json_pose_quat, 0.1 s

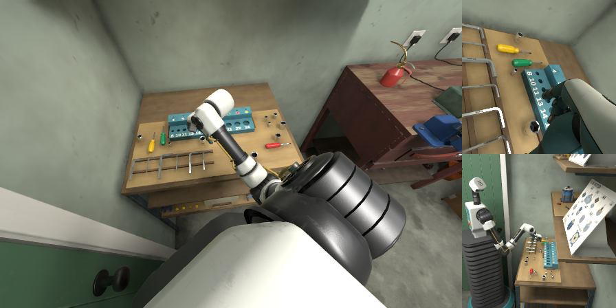R 469 -267 133, 0 0 -100, 98 19 0, 72, tips 15 -12 123, 15 106 124, 6 44 74, -10 40 66, -21 39 60. Base. Head -43 55. Camera 44 -52 658, 42 -38 -82, -68 -74 0
{"arm": {"position": [0.469, -0.267, 0.133], "rotation": [0.000, 0.635, 0.773, 0.002], "gripper": 0.072, "thumb": [0.015, -0.012, 0.123], "index": [0.015, 0.106, 0.124], "middle": [0.006, 0.044, 0.074], "ring": [-0.010, 0.040, 0.066], "little": [-0.021, 0.039, 0.060]}, "base": [0.000, 0.000, 0.000], "head": [-0.745, 0.966]}

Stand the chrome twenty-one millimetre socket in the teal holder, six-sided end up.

{"arm": {"position": [0.472, -0.269, 0.131], "gripper": 0.067, "thumb": [0.015, -0.006, 0.123], "index": [0.015, 0.100, 0.124], "little": [-0.021, 0.040, 0.061]}, "head": [-0.744, 0.964]}
